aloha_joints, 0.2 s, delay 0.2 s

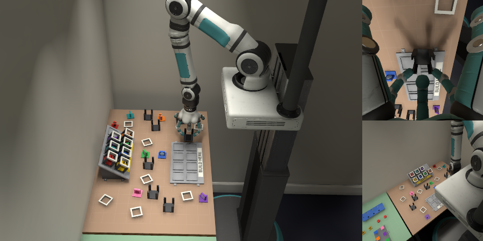R joints 24 56 138 1 -14 -148, 294 -103 938, 0 0 -100, -55 83 0, 97, tips 0 -119 127, 111 -36 130, 18 24 148, 12 -17 93, -28 -10 148. Torso joints 961. Base. Camera 361 1299 2219, -1 -76 -65, -100 0 3
[0.414, 0.982, 2.406, 0.010, -0.249, -2.579, 0.61, 0.000, -0.119, 0.127, 0.111, -0.036, 0.130, 0.018, 0.024, 0.148, 0.012, -0.017, 0.093, -0.028, -0.010, 0.148, 0.961, 0.000, 0.000, 0.000]

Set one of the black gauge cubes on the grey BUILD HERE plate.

[0.293, 1.054, 2.431, 0.007, -0.347, -2.495, 0.52, 0.000, -0.119, 0.127, 0.111, -0.036, 0.129, 0.007, 0.015, 0.143, 0.012, -0.017, 0.093, -0.017, -0.003, 0.143, 0.961, 0.000, 0.000, 0.000]
